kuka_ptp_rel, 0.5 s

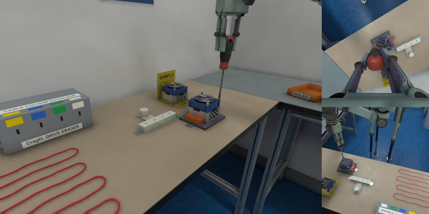R joints 70 112 -66 87 -67 114 -130, 674 -177 1071, 0 0 -100, 39 92 0, 33. Torso joints 591. Base. Camera 314 400 1128, 71 -59 -40, -64 -77 1

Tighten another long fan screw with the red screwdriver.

PTP_REL {A1 2.51, A2 5.84, A3 -5.44, A4 -0.18, A5 5.71, A6 -5.80, A7 60.37}
GRIP(23.3)
SET_torso({t1 -1.4})
